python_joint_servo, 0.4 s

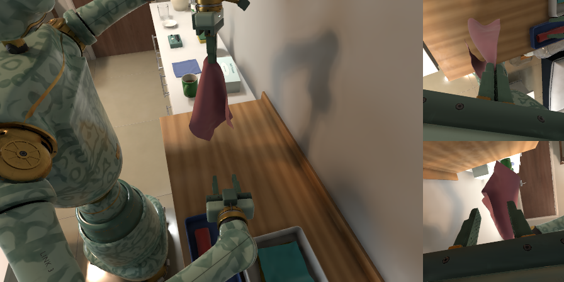R joints 47 64 -54 94 163 -68 110, 469 -220 189, 11 95 -29, -99 12 1, 42. L joints 116 21 -83 80 152 -117 77, 490 50 401, 0 -23 -97, -44 -88 21, 2. Torso joints 356. Base. Camera 371 -551 767, 12 63 -77, 98 -20 -1
right.servo_j([0.824, 1.114, -0.938, 1.638, 2.853, -1.183, 1.926])
right.gripper.move(0.042)
left.servo_j([2.027, 0.370, -1.448, 1.400, 2.654, -2.041, 1.347])
left.gripper.move(0.002)
torso.move(0.356)
base.move(0.000, 0.000, 0.000)

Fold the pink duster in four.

left.servo_j([1.983, 0.353, -1.379, 1.386, 2.641, -2.118, 1.106])
left.gripper.move(0.003)
